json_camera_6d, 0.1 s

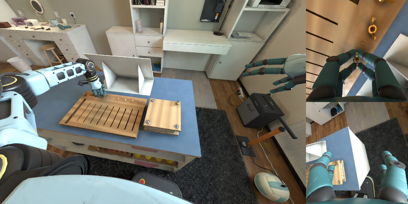R 416 -89 389, -11 9 99, 87 48 5, 112, tips 19 -66 131, 19 66 131, -19 66 131, -19 -66 131. L -356 -50 707, 0 64 77, -22 -75 63, 0, tips 18 6 130, 19 -7 131, -19 -5 130, -19 8 130. Base. Head 17 50. Camera 1332, 0 -65 -76
{"right": {"position": [0.416, -0.089, 0.389], "rotation": [0.472, -0.871, 0.136, 0.874, 0.483, 0.054], "gripper": 0.112, "thumb": [0.019, -0.066, 0.131], "index": [0.019, 0.066, 0.131], "middle": [-0.019, 0.066, 0.131], "ring": [-0.019, -0.066, 0.131]}, "left": {"position": [-0.356, -0.050, 0.707], "rotation": [-0.974, 0.171, -0.146, -0.225, -0.746, 0.627], "gripper": 0.000, "thumb": [0.018, 0.006, 0.130], "index": [0.019, -0.007, 0.131], "middle": [-0.019, -0.005, 0.130], "ring": [-0.019, 0.008, 0.130]}, "base": [0.000, 0.000, 0.000], "head": [0.295, 0.866]}

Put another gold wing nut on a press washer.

{"right": {"position": [0.416, -0.089, 0.389], "rotation": [0.473, -0.871, 0.135, 0.874, 0.483, 0.055], "gripper": 0.112, "thumb": [0.019, -0.065, 0.131], "index": [0.019, 0.066, 0.131], "middle": [-0.019, 0.065, 0.131], "ring": [-0.019, -0.065, 0.131]}, "left": {"position": [-0.353, -0.065, 0.688], "rotation": [-0.972, 0.178, -0.151, -0.233, -0.743, 0.627], "gripper": 0.000, "thumb": [0.018, -0.024, 0.109], "index": [0.019, 0.036, 0.094], "middle": [-0.019, 0.034, 0.095], "ring": [-0.019, -0.032, 0.096]}, "base": [0.000, 0.000, 0.000], "head": [0.295, 0.866]}
